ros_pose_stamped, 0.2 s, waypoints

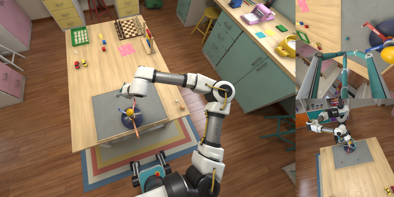R 673 38 212, 47 38 -80, -86 42 -31, 11, tips 0 -11 199, 11 6 199, -11 7 199. Base. Camera 264 -24 926, 40 -13 -91, -31 -95 0
pose: {position: {x: 0.6733, y: 0.0382, z: 0.2117}, orientation: {x: -0.540, y: 0.779, z: 0.022, w: 0.318}}
gripper: {position: 0.0112}
thumb: {thumb_x: 0.0000, thumb_y: -0.0114, thumb_z: 0.1991}
index: {index_x: 0.0106, index_y: 0.0059, index_z: 0.1991}
middle: {middle_x: -0.0105, middle_y: 0.0066, middle_z: 0.1994}
base: {forward: 0.0000, left: 0.0000, turn_left: 0.000}

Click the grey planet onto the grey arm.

pose: {position: {x: 0.6598, y: 0.0407, z: 0.2155}, orientation: {x: -0.684, y: 0.658, z: -0.059, w: 0.309}}
gripper: {position: 0.0000}
thumb: {thumb_x: 0.0000, thumb_y: -0.0037, thumb_z: 0.1965}
index: {index_x: 0.0016, index_y: 0.0009, index_z: 0.1956}
middle: {middle_x: 0.0001, middle_y: -0.0001, middle_z: 0.1952}
base: {forward: 0.0000, left: 0.0001, turn_left: 0.000}
